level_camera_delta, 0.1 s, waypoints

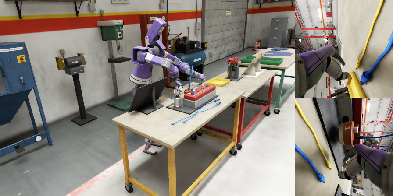R 250 724 1997, -50 65 -57, 75 0 -67, 21, tips 16 22 124, 15 72 126, 6 44 74, -10 40 66. L 625 728 2399, 57 60 56, -71 0 71, 16, tips 15 -25 125, 15 -68 125, 7 -43 74, -10 -40 66. Base. Camera 791, -2 35 93, 100 7 0

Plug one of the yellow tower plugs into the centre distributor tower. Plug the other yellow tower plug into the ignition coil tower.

R500520500500501500496t500501500i500498500m500500499r500500500 L500520500500499499499t500499500i500500500m500500500 B499500500
